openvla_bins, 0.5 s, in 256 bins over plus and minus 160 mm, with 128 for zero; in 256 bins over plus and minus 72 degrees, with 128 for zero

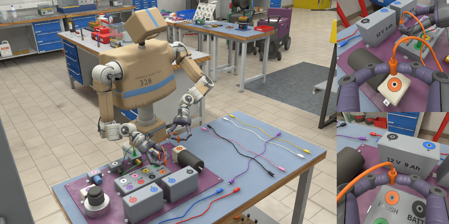R -13 229 1372, 75 61 -25, -57 39 -73, 7, tips 0 -12 131, 0 11 131. L 49 140 1487, -19 82 -54, -97 -7 24, 7, tips 0 12 129, 0 -11 130. Base. Camera 906, -4 -90 -44

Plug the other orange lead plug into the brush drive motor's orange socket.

119 146 142 126 127 130 0 128 128 128 128 128 128 130 144 143 116 127 132 0 128 127 127 128 130 126 128 128 128
